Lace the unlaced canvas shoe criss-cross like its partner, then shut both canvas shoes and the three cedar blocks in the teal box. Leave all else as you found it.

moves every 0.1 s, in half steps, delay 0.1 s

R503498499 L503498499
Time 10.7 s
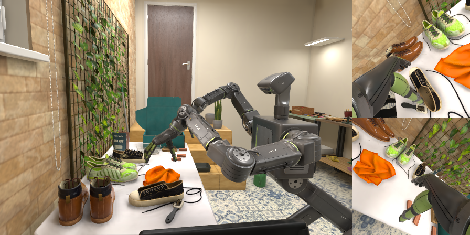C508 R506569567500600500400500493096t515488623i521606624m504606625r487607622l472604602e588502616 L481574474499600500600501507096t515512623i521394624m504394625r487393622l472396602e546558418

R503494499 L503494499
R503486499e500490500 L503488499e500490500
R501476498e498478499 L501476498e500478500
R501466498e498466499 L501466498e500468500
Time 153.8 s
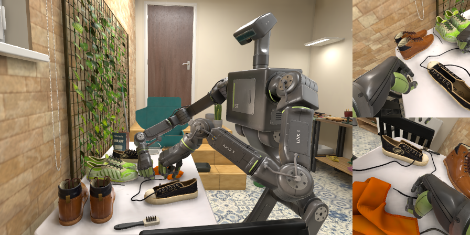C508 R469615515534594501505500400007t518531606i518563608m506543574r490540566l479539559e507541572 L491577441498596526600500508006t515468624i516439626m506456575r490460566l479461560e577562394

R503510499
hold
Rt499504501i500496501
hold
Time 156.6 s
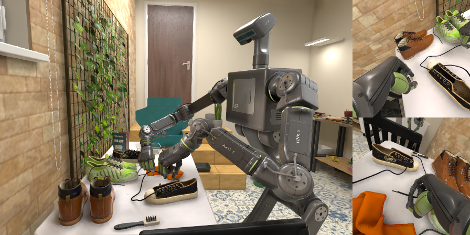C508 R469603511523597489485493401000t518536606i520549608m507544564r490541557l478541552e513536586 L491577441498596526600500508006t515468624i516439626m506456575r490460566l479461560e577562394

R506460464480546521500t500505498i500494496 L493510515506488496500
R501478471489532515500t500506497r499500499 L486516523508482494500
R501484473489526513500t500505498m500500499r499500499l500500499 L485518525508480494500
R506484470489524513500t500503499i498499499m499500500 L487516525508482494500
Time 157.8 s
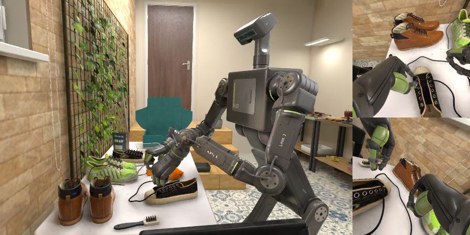C508 R467595487467590471432456441000t517539606i520549607m507545563r490543557l478542551e542564578 L482592460496590544586480547006t515468624i516439626m506456575r490460566l479461560e569569415

Ri500500499m500499504r500499503l501499503
Ri500500499r500499503
Rt501501499m500500503r500499502l500500502
Ri500499500
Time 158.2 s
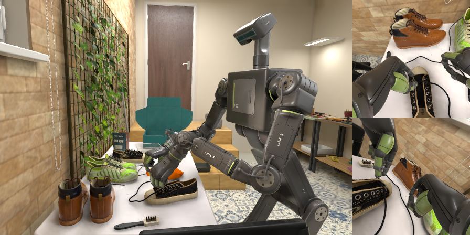C508 R467596486466590471432455441000t517538606i520550607m507544566r490542559l479541553e543565576 L481594462495589544584479551006t515468624i516439626m506456575r490460566l479461560e568569416

Rr500500501l500500501
Rr500500501 L503498497
Ri500498499
hold
hold
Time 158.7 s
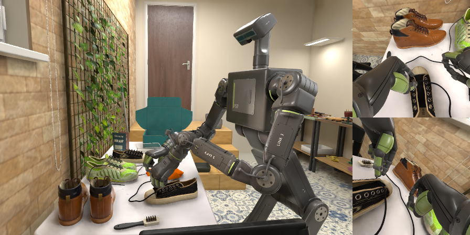C508 R467596486466590471432456441000t518538606i519550607m507544568r490541560l478541555e543565576 L481594461495589544584479551006t515468624i516439626m506456575r490460566l479461560e568569415

R506504515505484491500i500499500
R508512532509468480500t500499500i499504500m500500502r500500502l501500501
R506516544513464475500t500495502i499509501m499500505r500498503l501499504e398386575
R507518547513464475500t500493501i499512501m499500505r500498504e407384555
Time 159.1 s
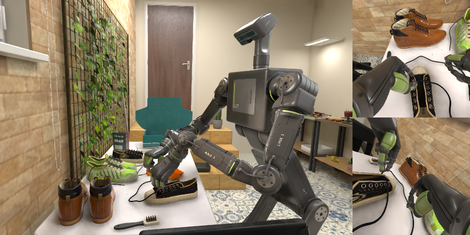C508 R468598490478593471438464430000t517538606i519552607m507544569r490541561l479540555e535557583 L481594461495589544584479551006t515468624i516439626m506456575r490460566l479461560e568569415

R506516544510468476500m500499504r500499503l500498503
R505512540510472478500m500500502r500500502l500500502
R504510537511474480500l500500501e465454503
R504508533511472480500r500500501e483488494
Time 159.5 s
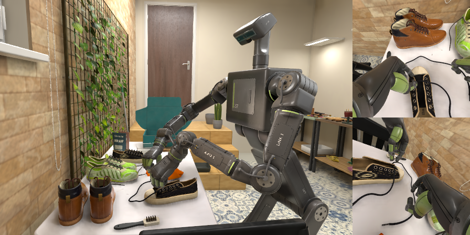C508 R470602499500597476451480415007t517531607i518563608m506543574r490540565l479539559e519536591 L481594461495590544584479551006t515468624i516439626m506456575r490460566l479461560e568569415

R507512534510466478500e489508483
R509522549515452467500e476514464
R509524560517444462500
R509512537511460474500
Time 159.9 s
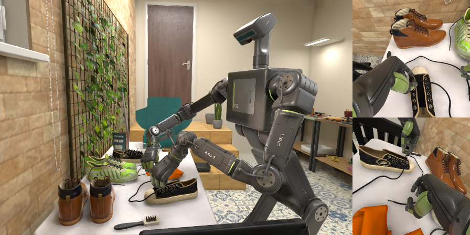C508 R472606509526596490476496403007t517531607i518563608m506544574r490540566l479539559e515536588 L481594462495590544584479551006t515468624i516439626m506456575r490460566l479461560e568569415

hold
R504498501
hold
hold
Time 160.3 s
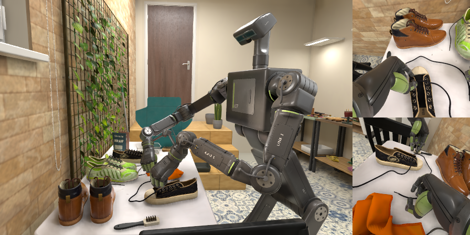C508 R473607513534594496488500401007t517531607i518563608m506544574r490540566l479539559e511537583 L481594461495589544584479551006t515468624i516439626m506456575r490460566l479461560e568569415

R501502498
R501520492
R502536488
R501538490
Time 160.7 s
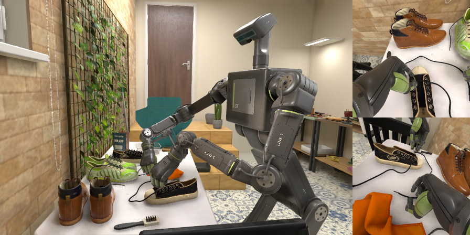C508 R473610512534594496488500401007t517531607i518563608m506544574r490540566l479539559e511538582 L481594461495590544584479551006t515468624i516439626m506456575r490460566l479461560e568569415

R500530494
R501524496
R503520499
R502512501
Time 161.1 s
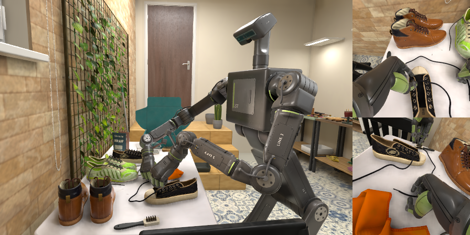C508 R473617511534594496488500401007t518531607i518563608m506544574r490540566l479539559e511542578 L481594461495590544584479551006t515468624i516439626m506456575r490460566l479461560e568569415

Ri499500500
R503506499500500500500t499505500i500495500
hold
hold
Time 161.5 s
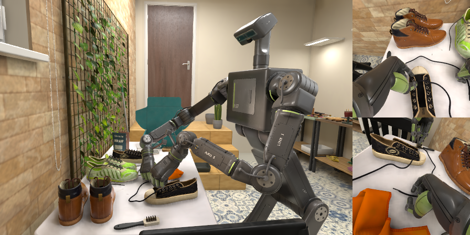C508 R473617511534594495488500401004t518533606i518561608m506544574r490540566l479539559e511542577 L481594462495590544584479551006t515468624i516439626m506456575r490460566l479461560e568569415

Ri500496501
Ri500496501
Rt499496501i500496501
Ri500495500
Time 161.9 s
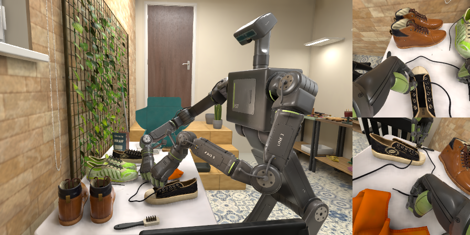C508 R473617510534594495487499401000t518536606i519556608m506544574r490540566l479539559e511542577 L481594461495589544584479551006t515468624i516439626m506456575r490460566l479461560e568569415

Rt500498500i500499500
Rt500502500i500499499r500501499
Rt500505499i500498498m500500497r500500497l500500497
R505504504t500506499i501496498l501500497
Rm500500497r500500497
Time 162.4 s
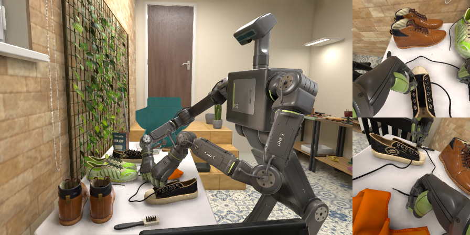C508 R473618511534594495488500401000t518537605i519553606m506544573r490540565l479539559e511542577 L481594461495589544584479551006t515468624i516439626m506456575r490460566l479461560e568569415

Rt500504499i501496499m500500497r500500497l501501498
Rm500500497l501501498
Rm500500497r500500497l500500498
Rt500505498i500496498m500500497r500500497l500500498
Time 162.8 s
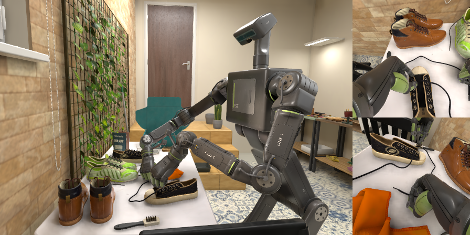C508 R473617511534594495487500401000t518538605i520552606m506544569r490540561l479540555e511542577 L481594462495589544584479551006t515468624i516439626m506456575r490460566l479461560e568569415

Rm500500497l500500498
R504502499m500500497r500501498l500501498
R504498499m500500497l500501498
R504494499m500501498r500501499
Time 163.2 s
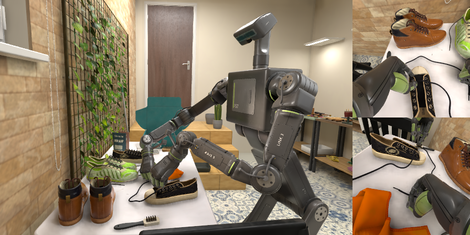C508 R473617511534594495487500401000t518538605i519552606m506544565r490540558l479540553e511542577 L481594462495590544584479551006t515468624i516439626m506456575r490460566l479461560e568569415

R504490499t500505498i501495498m500501498r499501499l500501499
R502482501t500504498i501496498l500501499
R502474501t500502499i501497499r500501499
R503476499i500498499m500500502r500501500l500500501
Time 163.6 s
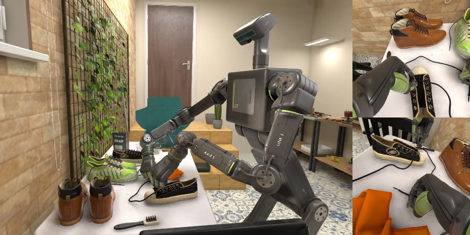C508 R473616511534594496488500401000t518538605i519552607m506545563r490541557l478541551e511542578 L481594462495589544584479551006t515468624i516439626m506456575r490460566l479461560e568569415

Rt500502499m500500503r500501501l501499502
Rr500500502
Rm500499502r500500502
Rl500500501
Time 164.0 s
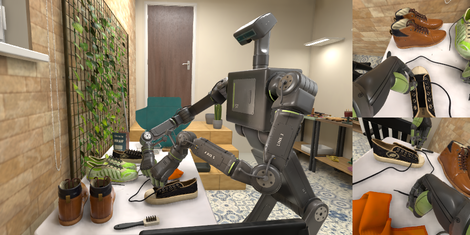C508 R473613511534594496488500401000t518538606i519552607m506545565r490542558l479541553e511540580 L481594461495589544584479551006t515468624i516439626m506456575r490460566l479461560e568569415

Rm500500501
Rm500500501
R503496499
hold
hold
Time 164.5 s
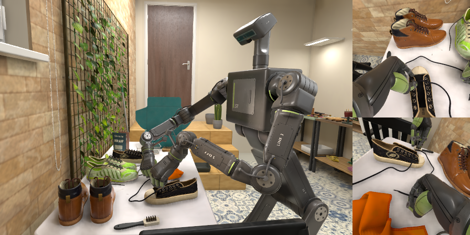C508 R473613511534594496488500401000t518538606i519552607m506544566r490542559l478541554e511540579 L481594461495590544584479551006t515468624i516439626m506456575r490460566l479461560e568569415

hold
hold
R503470499
R503444499499504502500
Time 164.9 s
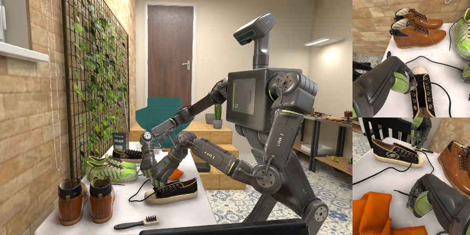C508 R473613511534594496488500401000t518538606i519552607m506544567r490542559l478541554e511540580 L481594461495590544584479551006t515468624i516439626m506456575r490460566l479461560e568569415

R501436490495520509500e510466544
R503442480489536515500
R502452475485546518500
R501464473485550518500
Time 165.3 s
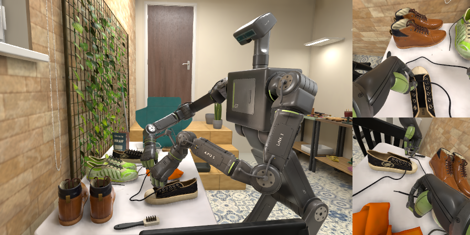C508 R472601509527596488474495404000t518538606i519552607m506544567r490542559l478541554e514534588 L481594462495589544584479551006t515468624i516439626m506456575r490460566l479461560e568569415

R501470471487550519500t500503499i501497499m500500499
R501476471487544519500r500500499 L501498498
R502480469486536516500t500502499e528524510
R501484471489532515500t500503499m500500501r499500500e541554497
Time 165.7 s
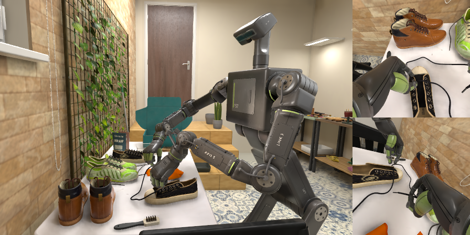C508 R471595502506596473444481419000t518538606i520552608m506544566r490542559l478541554e520531596 L481594461495590544584479551006t515468624i516439626m506456575r490460566l479461560e568569415

R499486472491532514500r500500501e556578485
R496490469492536516500e574604464
R494500462493544521500t500504498i500496498m500501499r500500499e596630429
R490506456495550526500t500505498m500501498l500500499e608634395
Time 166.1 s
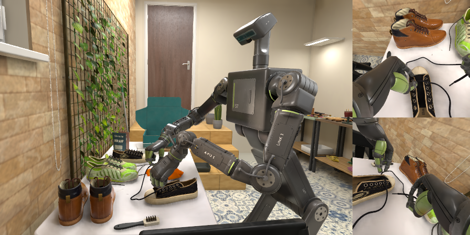C508 R470592496488593466429468437000t518538606i520552608m506544567r490542559l478541554e531547592 L481594462495590544584479551006t515468624i516439626m506456575r490460566l479461560e568569415

R493512459497542520500i501495497r500501498l500501498e594606391
R498520463500524513500t500506497i501494497m500500498r500501498e563564414 L503498497e496496488
R502518475m500500498r500501498e529530451 L503496497e494494485
R502508488t500505497i500495497l500500499e509510480
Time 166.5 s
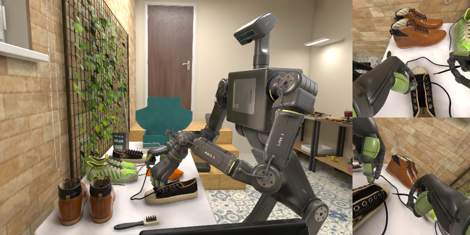C508 R468596488467590471420457459000t518538606i520552608m506545565r490543557l478542552e550569572 L481594461495589544584479551006t515468624i516439626m506456575r490460566l479461560e568568415

Rt500503498i501497498l501500500e502502494
Rm500500502r500499501l501499501
Rr500499502l501499502
Rm500500503r500499502
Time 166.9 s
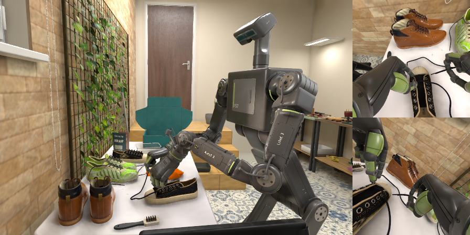C508 R468597486466590471420456459000t518538606i520552608m506545564r490543556l478542552e551570570 L481594461495589544584479551006t515468624i516439626m506456575r490460566l479461560e568568414

Ri500497498r500500502
hold
hold
hold
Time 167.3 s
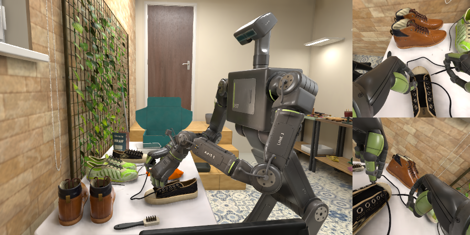C508 R468597486466590471420456459000t518538606i519552608m506545566r490542559l479541553e551570570 L481594461495589544584479551006t515468624i516439626m506456575r490460566l479461560e568568414

hold
R506494494494494492500 L492498504494520506500t500495500i501506500
R510490491489488483500 L481498506487540514500
R506492494492490487500t500504498 L475500506482548517500t500495500i501506500
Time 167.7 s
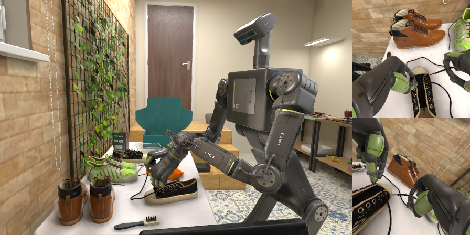C508 R469597486469590469419458459000t518538606i519552608m507545566r490542559l479541553e550569571 L480594462496590543587482546005t515468624i516440626m506456575r490460566l479461560e567567413

L477500507482548515500t500495500i501506500
L482502509485542514500t500496500
L487506508489532513500t500496500i500504499
L493514508493518508500
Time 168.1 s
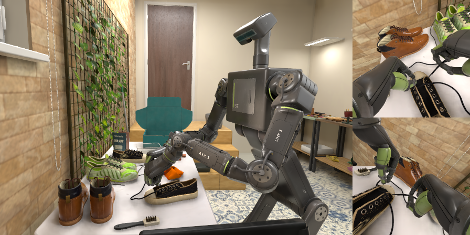C508 R469596485475590465419461457000t518538606i519552608m507545566r490542559l479541553e546567574 L475595463499595532599496516000t515461625i517447626m506456575r490460566l479461560e563563408

L497522508t500492497i501509497m500500499r500500499l500500499
L501526509500502500500t501490496i502511496m500500497r500500497l501500497
L503524510t500496498i501506498
L510514508m500500497r500500497l501500497
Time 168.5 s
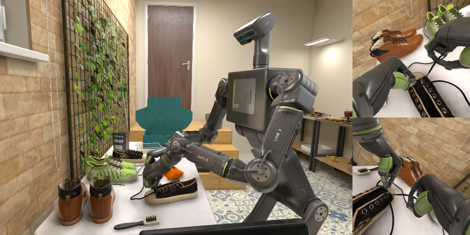C508 R469596485475590465419461457000t518538606i519552608m507545566r490542559l479541553e546567574 L474600465498596529600500507000t515460624i517449625m506456574r490460565l479461559e562563408

Rm500499501 L516506508i501504499m500500497r500500497
L522506510t501496499m500500497l500499498
L526506511m500500497r500499498
L528506512i501507498
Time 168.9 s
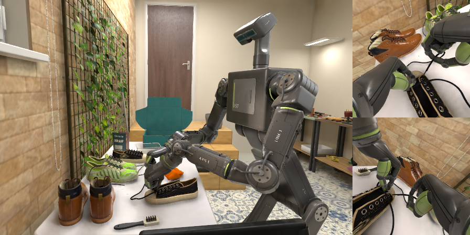C508 R469596485475590465419461457000t518538606i519552608m507544567r490542559l479541553e546567574 L476601466497596529600501507000t515459624i517447626m506456570r490460562l479461556e564565409

L527508509
L513500506t501499499i500502499m500500501r500499501l500500501
L503498503t500505500i499495500m500500504r500500502l500501502
L499496502t500508501i498488501m500500506r500501503l500501504
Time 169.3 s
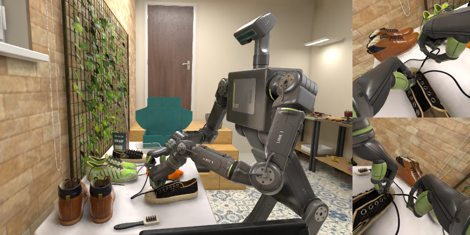C508 R470596485475590465419461457000t518538606i519552608m507544567r490542559l479541553e546567574 L480601468498596529600500507000t515460624i517449626m506456568r490459561l479460555e566566409

L497494501i498486501m500500505r500501503l500501504
Lt501506500i499489500r500500502l500500502
Lt501505500i499494498r500500502l500500501
L502498501i500499499
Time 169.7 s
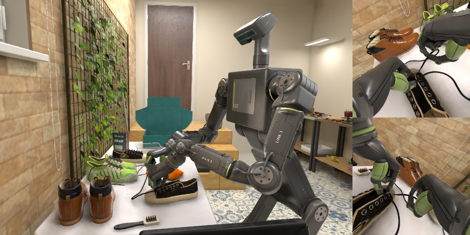C508 R469596485475590465419461457000t518538606i519552608m507544567r490542559l479541553e546567574 L479601468498596529600500507004t514466624i516439627m506456574r490460565l478461559e565565409

Li500501500r500500501
Li500501500
hold
hold
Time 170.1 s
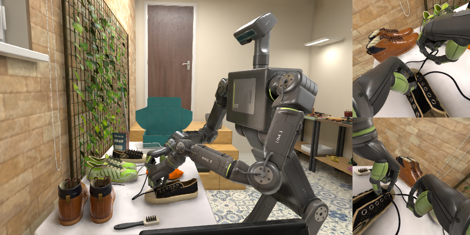C508 R469596485475590465419461457000t518538606i519552608m507544567r490542559l479541553e546567574 L479601468498596529600500507007t515469624i516438626m506456574r490460566l478461559e565566410

Lt501500501
hold
L504496501
Lt501499500
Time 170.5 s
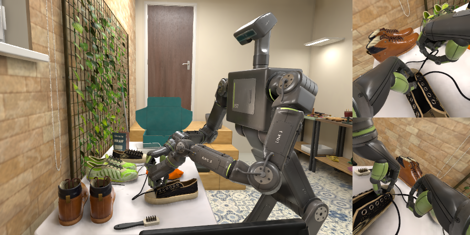C508 R469596485475590465419461457000t518538606i519552608m507544567r490542559l479541553e546567574 L479601468498596529600500507007t515469625i516439625m506456574r490460566l478461559e565566410

L502498501
hold
hold
hold
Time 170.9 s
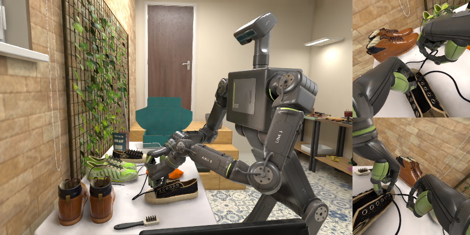C508 R469596485475590465419461457000t518538606i519552608m507544567r490542559l479541553e546567574 L479601469498596529600500507006t515468625i516439625m506456574r490460566l478461559e565566410

hold
Lt500500499
hold
hold
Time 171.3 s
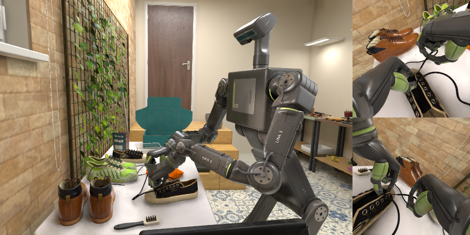C508 R469596485475590465419461457000t518538606i519552608m507544567r490542559l479541553e546567574 L479601469498596529600500507005t516468624i516439625m506456574r490460566l478461559e565566410

hold
hold
Lt499500501
hold
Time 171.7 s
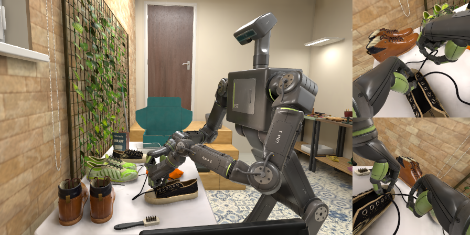C508 R469596485475590465419461457000t518538606i519552608m507544567r490542559l479541553e546567574 L479601469498596529600500507005t515468624i516439625m506456574r490460566l478461559e565566410

hold
hold
hold
hold
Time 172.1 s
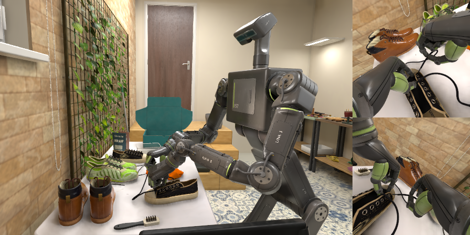C508 R469596485475590465419461457000t518538606i519552608m507544567r490542559l479541553e546567574 L479601469498596529600500507005t514467625i516439625m506456574r490460566l478461559e565566410

hold
R507498498
R512500496
R511500498
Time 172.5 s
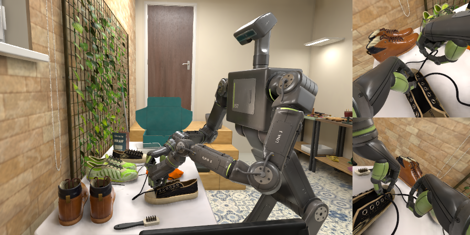C508 R470596485475590465419461457000t518538606i519552608m507544567r490542559l479541553e546567574 L479601469498596529600500507005t514467625i516439625m506456574r490460566l478461559e565566410

hold
hold
hold
hold
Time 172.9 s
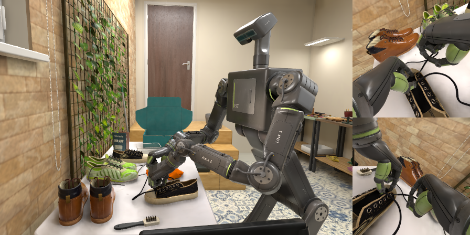C508 R471596484475590465419461457000t518538606i519552608m507544567r490542559l479541553e547567574 L479601469498596529600500507005t514467625i516439625m506456574r490460566l478461559e565566410

hold
hold
hold
hold
